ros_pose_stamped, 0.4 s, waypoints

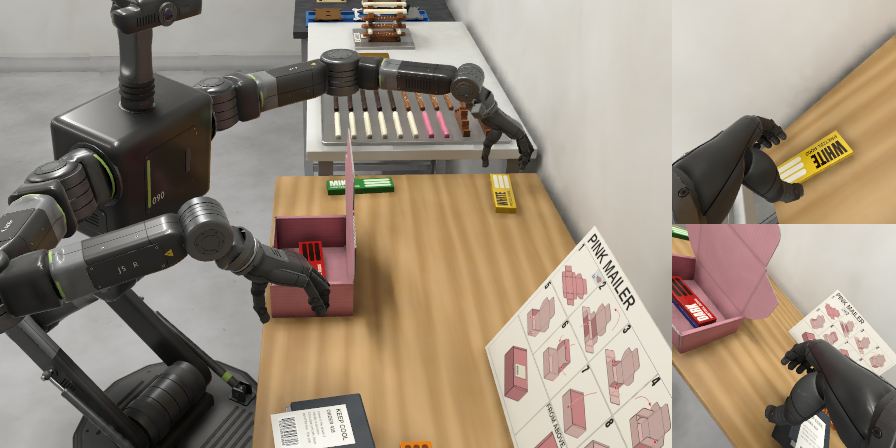R 497 -200 171, 6 6 -100, 64 76 8, 66, tips 15 6 124, 21 88 125, 4 87 125, -13 88 121, -28 90 109. L 612 604 87, 0 0 -100, -92 -39 0, 71, tips 15 -4 124, 21 -90 125, 4 -90 126, -12 -91 121, -28 -92 108. Base. Camera 983 -953 896, -40 74 -54, 88 47 0
right_pose: {position: {x: 0.4972, y: -0.1996, z: 0.1710}, orientation: {x: 0.343, y: 0.938, z: 0.037, w: 0.018}}
right_gripper: {position: 0.0660}
right_thumb: {thumb_x: 0.0154, thumb_y: 0.0065, thumb_z: 0.1244}
right_index: {index_x: 0.0212, index_y: 0.0876, index_z: 0.1253}
right_middle: {middle_x: 0.0042, middle_y: 0.0874, middle_z: 0.1254}
right_ring: {ring_x: -0.0128, ring_y: 0.0879, ring_z: 0.1213}
right_little: {little_x: -0.0275, little_y: 0.0900, little_z: 0.1090}
left_pose: {position: {x: 0.6123, y: 0.6038, z: 0.0869}, orientation: {x: -0.835, y: 0.551, z: -0.002, w: 0.001}}
left_gripper: {position: 0.0711}
left_thumb: {thumb_x: 0.0150, thumb_y: -0.0039, thumb_z: 0.1245}
left_index: {index_x: 0.0214, index_y: -0.0903, index_z: 0.1253}
left_middle: {middle_x: 0.0043, middle_y: -0.0898, middle_z: 0.1256}
left_ring: {ring_x: -0.0123, ring_y: -0.0909, ring_z: 0.1215}
left_little: {little_x: -0.0278, little_y: -0.0922, little_z: 0.1081}
base: {forward: 0.0000, left: 0.0000, turn_left: 0.000}

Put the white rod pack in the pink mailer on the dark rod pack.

right_pose: {position: {x: 0.4968, y: -0.2001, z: 0.1712}, orientation: {x: 0.343, y: 0.938, z: 0.037, w: 0.019}}
right_gripper: {position: 0.0662}
right_thumb: {thumb_x: 0.0152, thumb_y: 0.0064, thumb_z: 0.1244}
right_index: {index_x: 0.0212, index_y: 0.0880, index_z: 0.1252}
right_middle: {middle_x: 0.0043, middle_y: 0.0870, middle_z: 0.1254}
right_ring: {ring_x: -0.0128, ring_y: 0.0880, ring_z: 0.1213}
right_little: {little_x: -0.0276, little_y: 0.0902, little_z: 0.1091}
left_pose: {position: {x: 0.6153, y: 0.6012, z: 0.0729}, orientation: {x: -0.835, y: 0.550, z: -0.002, w: 0.001}}
left_gripper: {position: 0.0669}
left_thumb: {thumb_x: 0.0150, thumb_y: -0.0077, thumb_z: 0.1245}
left_index: {index_x: 0.0214, index_y: -0.0864, index_z: 0.1253}
left_middle: {middle_x: 0.0043, middle_y: -0.0858, middle_z: 0.1256}
left_ring: {ring_x: -0.0122, ring_y: -0.0870, ring_z: 0.1215}
left_little: {little_x: -0.0278, little_y: -0.0862, little_z: 0.1091}
base: {forward: -0.0001, left: -0.0003, turn_left: 0.000}
